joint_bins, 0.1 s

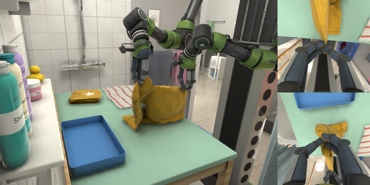R joints -21 23 87 40 -88 115, 585 53 1027, 9 9 -99, 1 -100 -9, 0, tips 0 -8 145, 12 4 146, -12 5 146. L joints -24 -12 122 36 -90 121, 349 29 967, 0 0 -100, 1 -100 0, 0, tips 0 4 145, 12 -7 147, -12 -7 146. Torso joints 744. Base. Camera 895 693 1238, -41 -85 -34, -91 42 3

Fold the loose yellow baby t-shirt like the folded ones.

125 131 121 126 131 128 0 128 128 128 128 128 128 128 128 128 132 126 126 129 129 122 0 128 128 128 128 128 128 128 128 128 128 128 128 128
